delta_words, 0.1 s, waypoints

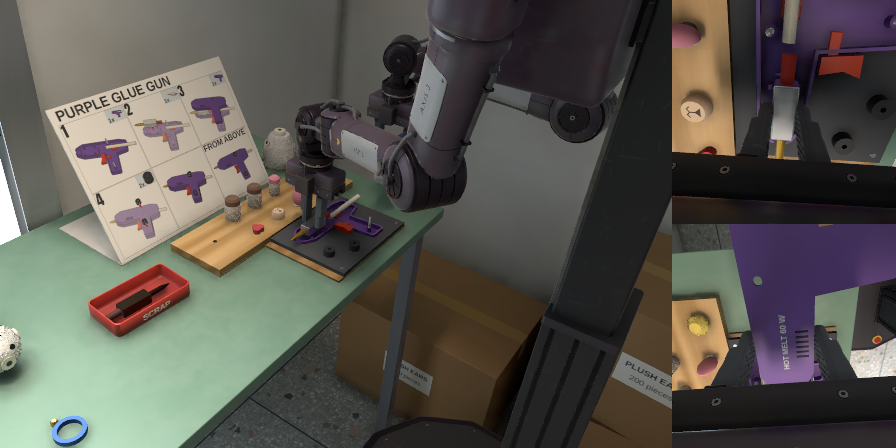R 154 572 1167, 0 100 0, 83 0 -56, 52. L -4 658 1018, 0 100 0, 82 0 -57, 21. Base. Camera 705, 3 55 84, 100 -6 0

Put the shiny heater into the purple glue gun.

R right 0 tipaway 0 close 10 L left 1 down 1 tipaway 0 close 9 B500500500
